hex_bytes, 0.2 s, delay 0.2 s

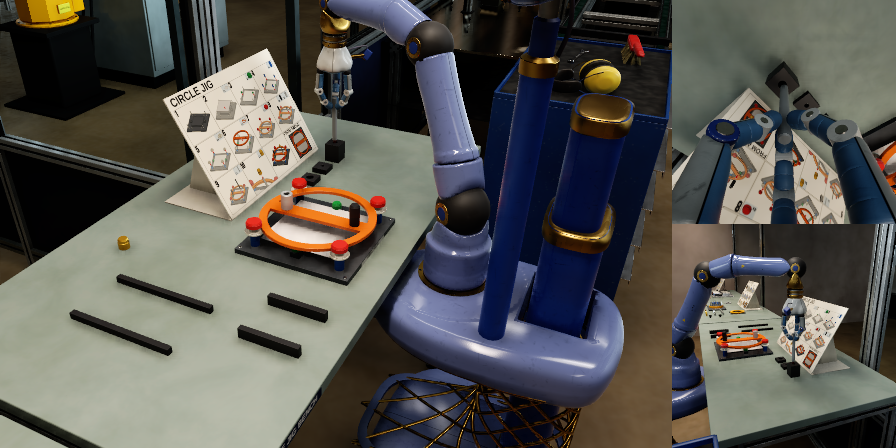R -2 586 1524, 0 100 0, -11 0 -99, 7, tips 0 -11 147, 10 6 146, -10 6 147. Base. Camera 747, 0 53 85, 100 0 0

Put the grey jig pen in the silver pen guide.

7A0A0E731800800800FFF800800800800800800800800800800800800
